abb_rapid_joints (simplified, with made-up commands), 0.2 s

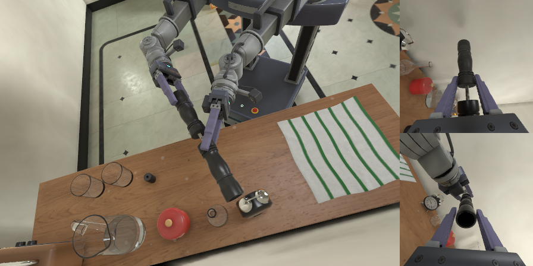R joints -2 75 75 90 -56 33, 726 48 295, 53 85 0, 47 -29 83, 48. L joints -6 58 70 -90 -21 -1, 805 177 296, 96 26 0, 0 -1 100, 40. Torso joints 607. Camera 909 320 723, -27 -37 -89, -52 83 -20
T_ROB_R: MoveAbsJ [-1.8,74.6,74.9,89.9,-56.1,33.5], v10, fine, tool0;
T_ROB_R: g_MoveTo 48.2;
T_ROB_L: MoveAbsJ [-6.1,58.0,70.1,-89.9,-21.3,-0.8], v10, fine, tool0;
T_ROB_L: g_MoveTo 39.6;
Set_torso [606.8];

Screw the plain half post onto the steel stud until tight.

T_ROB_R: MoveAbsJ [-1.9,74.7,75.0,90.0,-56.0,1.0], v10, fine, tool0;
T_ROB_L: MoveAbsJ [-6.1,57.9,70.1,-90.0,-21.3,-0.7], v10, fine, tool0;
T_ROB_L: g_MoveTo 30.0;
